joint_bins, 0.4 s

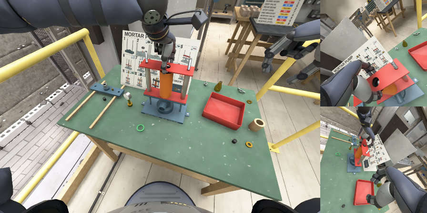R joints 122 81 -75 121 112 -89 14, 376 -293 1090, 0 1 -100, 83 56 0, 37, tips 15 21 124, 23 73 125, 6 73 126, -10 40 66, -22 39 60. L joints 121 20 -98 100 85 -70 65, 528 -25 1019, 1 0 -100, -95 31 -1, 50, tips 15 -13 124, 24 -78 125, 6 -78 125, -10 -43 56, -22 -42 51. Torso joints 556. Base. Camera 127 0 1262, 64 0 -77, 0 -100 0

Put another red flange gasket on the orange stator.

128 128 128 128 128 128 128 98 128 128 128 128 128 128 128 128 128 128 128 128 128 128 128 126 128 127 131 125 130 131 95 128 128 128 128 128 128 128 128 128 128 128 128 128 128 128 128 128 128 128
